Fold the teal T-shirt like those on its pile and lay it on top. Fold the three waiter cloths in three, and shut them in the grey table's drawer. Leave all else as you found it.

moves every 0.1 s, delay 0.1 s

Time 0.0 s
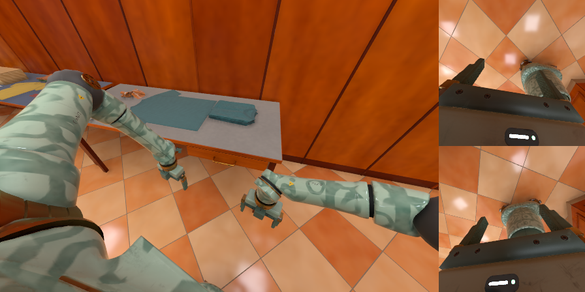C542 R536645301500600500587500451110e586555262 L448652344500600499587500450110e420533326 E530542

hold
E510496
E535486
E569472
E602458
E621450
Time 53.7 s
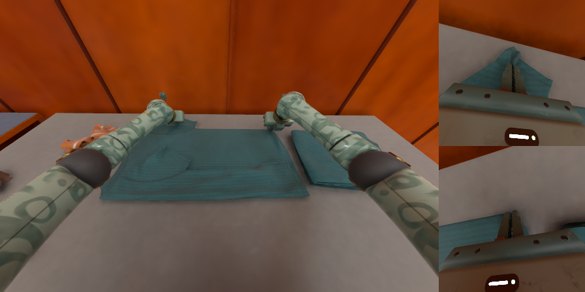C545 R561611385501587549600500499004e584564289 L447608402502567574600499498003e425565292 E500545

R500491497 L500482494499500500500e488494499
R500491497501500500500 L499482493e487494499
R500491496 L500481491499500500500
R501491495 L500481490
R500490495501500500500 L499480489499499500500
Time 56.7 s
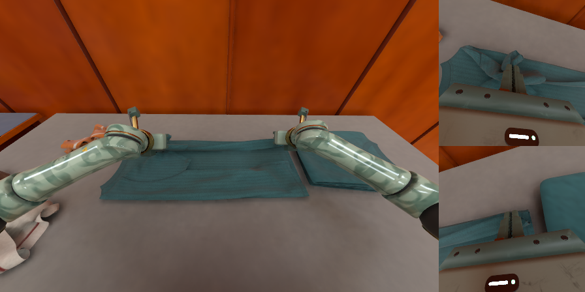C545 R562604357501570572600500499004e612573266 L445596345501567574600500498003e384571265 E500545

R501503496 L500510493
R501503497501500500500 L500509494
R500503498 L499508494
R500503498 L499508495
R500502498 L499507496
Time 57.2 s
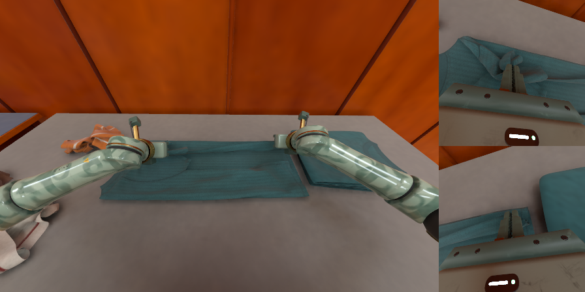C545 R562606356500569573600500499004e613574265 L445601342502567574600500498003e383572263 E500545

hold
hold
hold
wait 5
R500502499 L500503499
R500505498499500500500 L500506498
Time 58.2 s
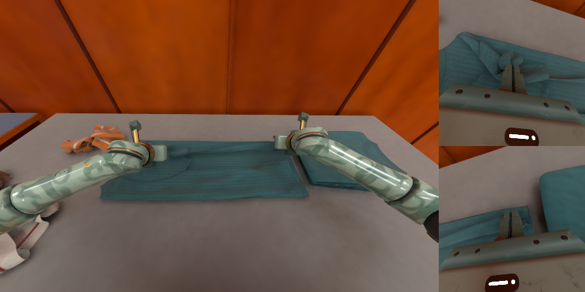C545 R562607356500569573600500499004e613574264 L445603341502567574600500498003e383573262 E500545

R500506498497500500500 L500507497499500500500
R500505498496500500500 L500506497
R500503498496500500500 L500505497498500500500
R500503498495500500500 L500504498498500500510
R500503499494500500500 L500501499498500500504
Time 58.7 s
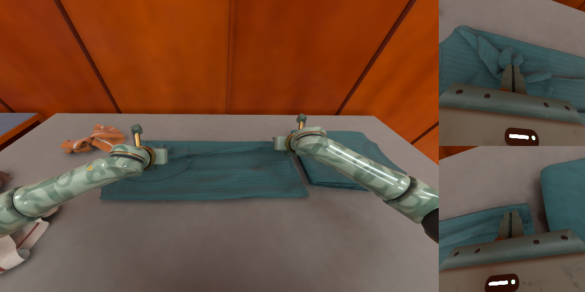C545 R562609355500573568600500499004e612574265 L445606340502569573600500498013e383574262 E500545

R501503499493500500512 L500500500497500500504
R501502499491500500500 L500500500496500500500
R501501499489500500523 L500500499496500500519
R501501499487500500500 L500500499496500500500
R501500499487500500510 L500499499495500500510
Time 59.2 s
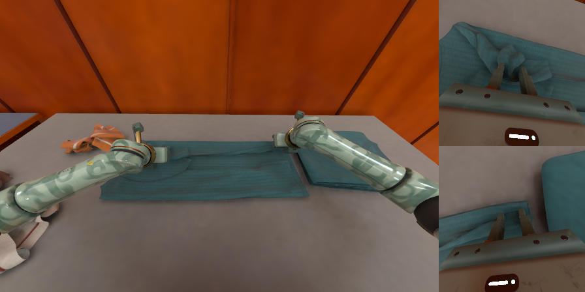C545 R563611355500584554600500499030e610571270 L445607340502573568600499498032e384573263 E500545

R501500499487500500500 L500499500495500501500
R501500499488500500503 L500499500495500500500
R501501498489500500500 L500500500495500500500
R501500497491500500500 L500498500494500500500
R501500494492500500500 L500495501494500500500
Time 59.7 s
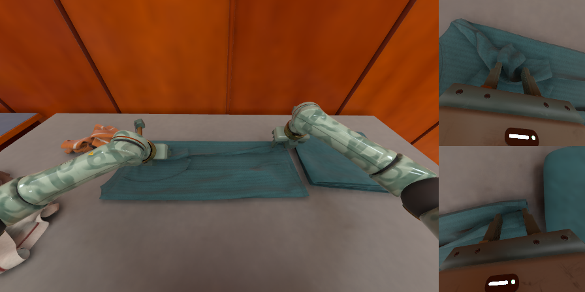C545 R563611354500593536600500499043e606568275 L445607340501579561600500498042e385571266 E500545

R501500492492500500500 L500493501494500500500
R500501488492500500500 L499490502493499500500
R500500486493500500503 L499488503493500500500
R501500485493500500500 L500486505493500500500
R501500485493500500500 L500486505493500500500
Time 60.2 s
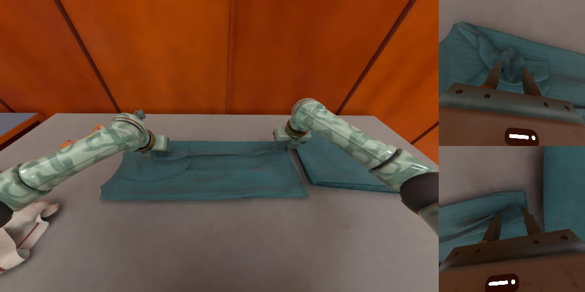C545 R564611348500597523600500499046e605566276 L445602342501586551600499498042e388567271 E500545

R500500486494500500500 L500486505492500500500
R500500487495500500500 L499487505492500501500
R500500490495500500500 L499488506492500501500
R501499493496500500500 L499490506492500500500
R500494496496500500500 L499491507492500500500
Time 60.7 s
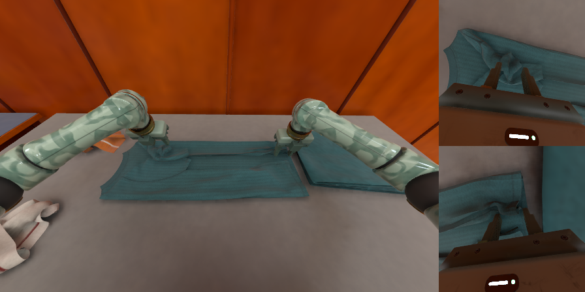C545 R564612342500599514600500499046e606565276 L444596345501593538600500498042e392561277 E500545

R500488497497500500500 L499492508492500500500
R499482497497500500500 L499493510491500500500
R499477497 L499494511491500500500
R499473499498500500500 L499494511491500500500
R499473499 L498495511491500501500
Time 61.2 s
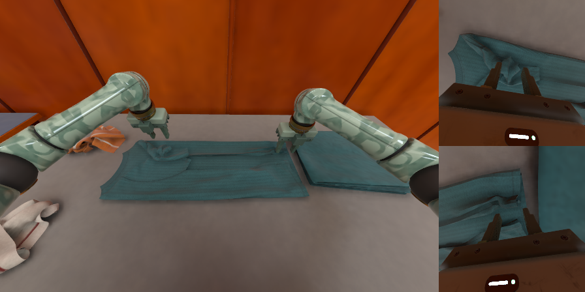C545 R563602341500600510600500499046e606559279 L444592351501597523600499498042e399556284 E500545

R499482499 L499496507
hold
hold
hold
L499503504498500500496
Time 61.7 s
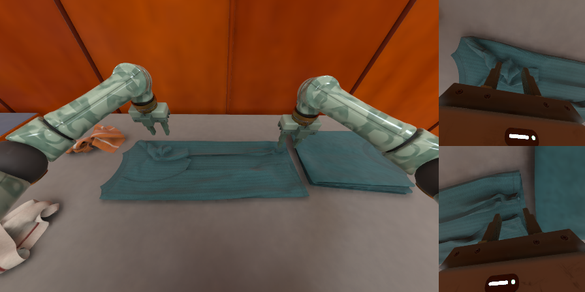C545 R563598341500600509600500499046e606556279 L444591353500598518600500498042e402554286 E500545

L500507509496500500489
L500510511495500500500
L500512512495500500494
L500514510495500500500
L501516508495500500497
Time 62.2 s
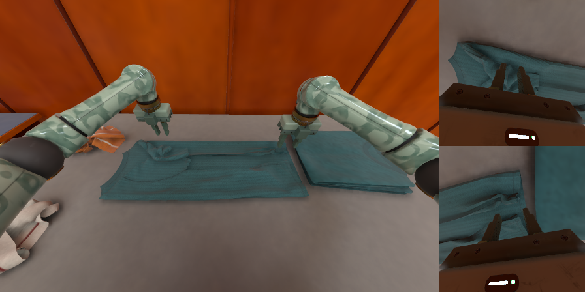C545 R563598341500600509600500499046e606556279 L444597358501600509600500498025e410554290 E500545

L500518504495500500500
L500518502496500500500
L500518500497500500500
L500517499497500501500
L500515499
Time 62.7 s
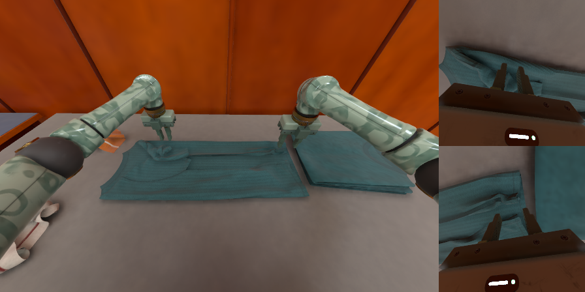C545 R563598341500600509600500499046e606556279 L444607359500600501600500498022e417557292 E500545

L500512499499500500509
L500507495
L500502490500500500512
L500499487
L500499486500500500511
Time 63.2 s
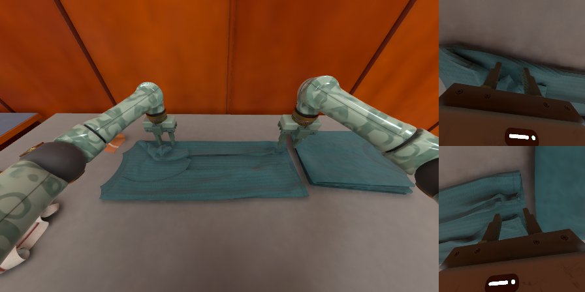C545 R563598341500600509600500499046e606556279 L444610356500600500600500498044e414560290 E500545

L501500487
L501500487500500500510
L501499487
L500499487500500500512
L500499487
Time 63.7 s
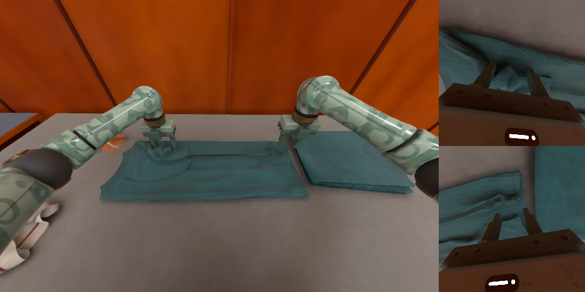C545 R563598341500600509600500499046e606556279 L444610350500600501600500498077e408561287 E500545

L500500487500500500513
L500500487
L500500487499500499510
L500499488
L500499488500500500505
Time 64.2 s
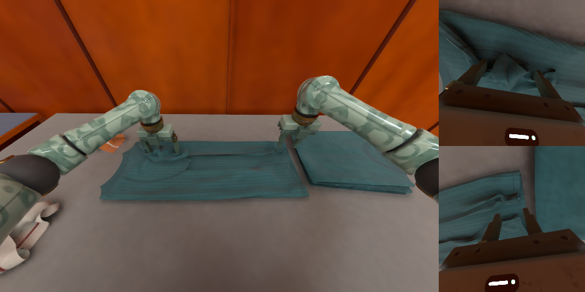C545 R563598341500600509600500499046e606556279 L444610343500600500600500498100e403562284 E500545

L500500488
L500500487
L500500487
L500499487500500500503
L500499488
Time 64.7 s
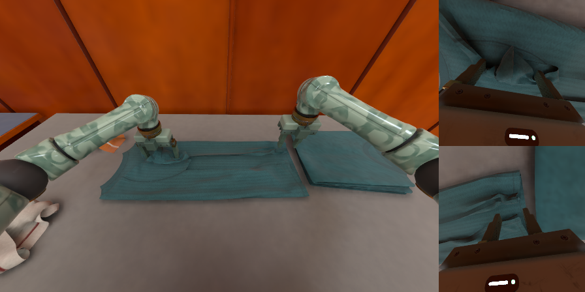C545 R563598341500600509600500499046e606556279 L444610337500600501600500498108e398562282 E500545

L500499488
L500500487
L501500487
L500500487
L500500487
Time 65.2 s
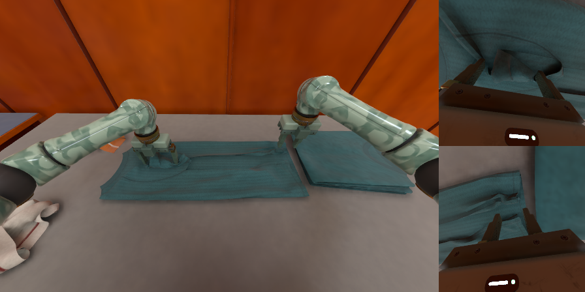C545 R563598341500600509600500499046e606556279 L444611331500600501600500498108e394562279 E500545

L500500487
L500499487
L500499488
L500500488
L500500488
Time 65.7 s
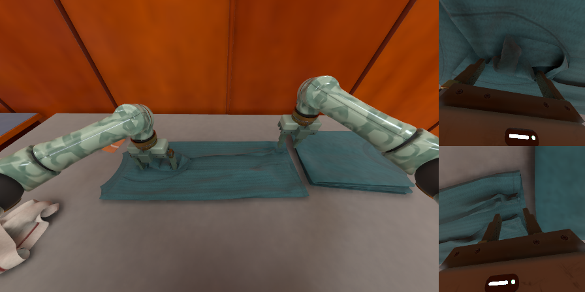C545 R563598341500600509600500499046e606556279 L444611324500600501600500498108e391562276 E500545

L500499488
L500496488
L500493488
L500489489
L499486490
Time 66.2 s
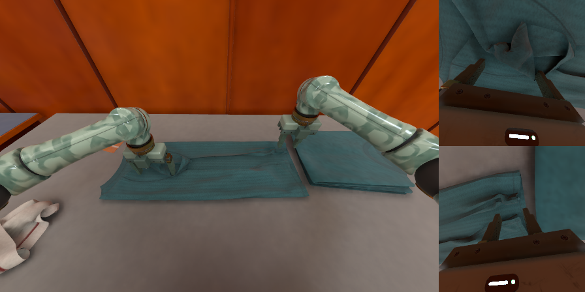C545 R563598341500600509600500499046e606556279 L444608318500600501600500498108e387560274 E500545

L500483493
L500481496500500500494
L500480498
L500478499499500500484
L500475499e499487503
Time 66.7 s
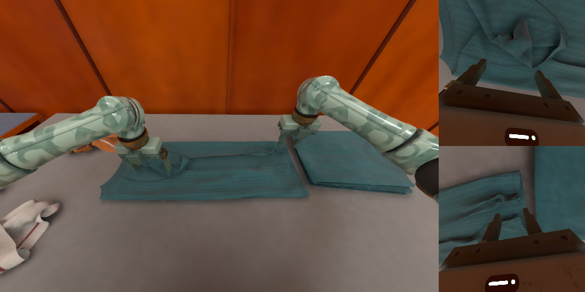C545 R563598341500600509600500499046e606556279 L444599316500600500600500498090e386554275 E500545

L500474499e500487503
L500483499
L500493500
L500499500500500500500
hold
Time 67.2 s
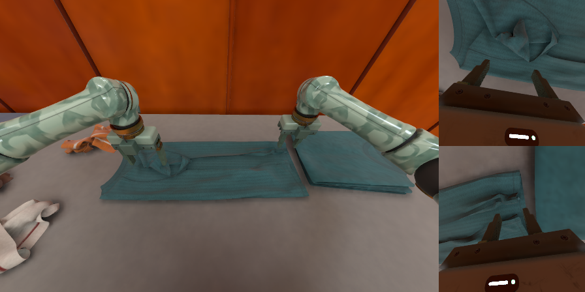C545 R563598341500600509600500499046e606556279 L444592317500600500600500498090e386550276 E500545

R499498498
R494496493500499500500 L497498504501499500500
R487495486501497500500 L495497509502498500496
R482493481503495500500 L494496513502497500500
R479492478503494500500 L494496515502496500497
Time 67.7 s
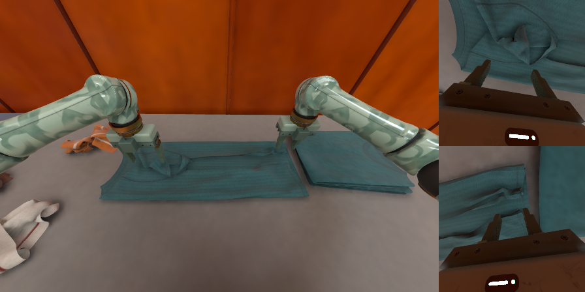C545 R559596337500599511600500503046e608556279 L442591320500600502600500501086e386550276 E500545

R475491475503494500500 L493495517503496500500
R472490474503494501500 L493495519504495500496
R468490473503493501500 L494496521504495500500
R466491474503492501497 L495496522504494500496
R463492477504492501500 L496496523505493501500
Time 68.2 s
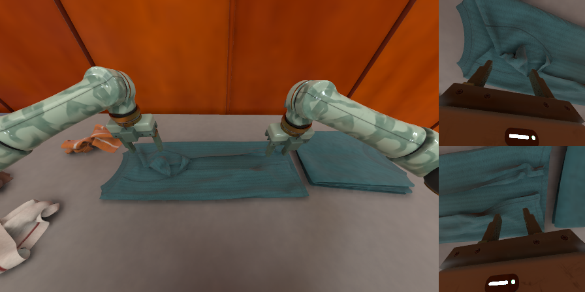C545 R544591324497598517599500515046e607553280 L439589330500600507600499510075e388549278 E500545

R461494480504492501500 L496496524506493501495
R458496485504491501500e476503515 L498497525506493501500
R456497490504491501500e472506516 L499498525506492501494
R455499495504492502500 L500499525506492501500
R455499496504492502500 L500499525506492501494
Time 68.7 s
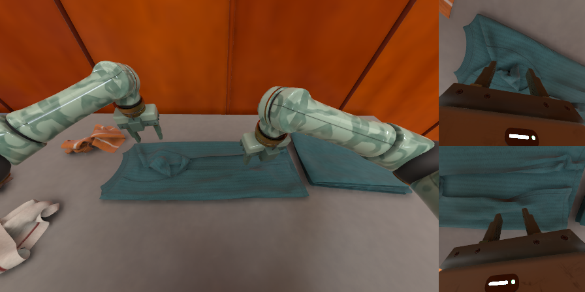C545 R522590317493597524595500530043e594554287 L438588344496599516597500523064e393550282 E500545

R455499497504492502500 L502499525506491502500e515505510
R455500498504492502500 L504500524506491502495
R456501498504492502500e463509509 L507502522506491502500
R456500498504493502500e464509506 L509502521507491502495
R458500498504494502500e465508505 L510503519506492502500
